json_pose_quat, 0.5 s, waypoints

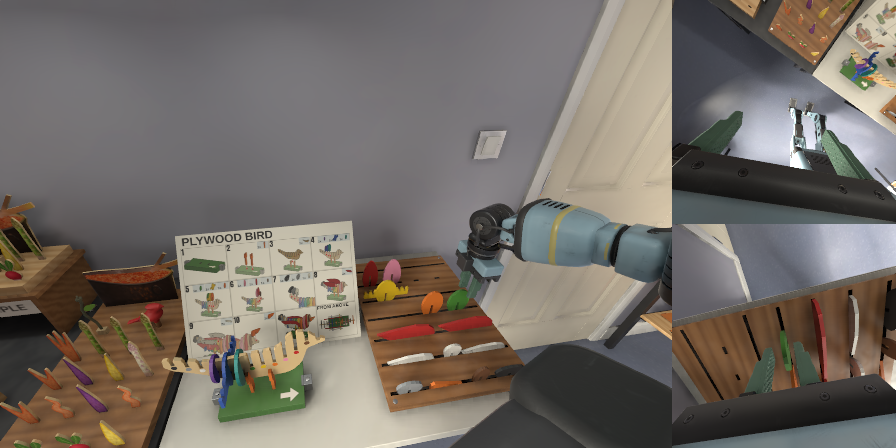R 424 -592 78, 0 0 -100, -94 33 0, 28. L 344 304 460, 0 0 -100, 0 -100 0, 110. Base. Head -28 32. Camera 143 -43 600, 74 -40 -53, -48 -88 0
{"right": {"position": [0.424, -0.592, 0.078], "rotation": [0.000, 0.578, -0.816, 0.001], "gripper": 0.028}, "left": {"position": [0.344, 0.304, 0.460], "rotation": [0.000, -1.000, -0.001, -0.001], "gripper": 0.110}, "base": [0.000, 0.000, 0.000], "head": [-0.497, 0.561]}

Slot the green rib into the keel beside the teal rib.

{"right": {"position": [0.424, -0.593, 0.061]}}
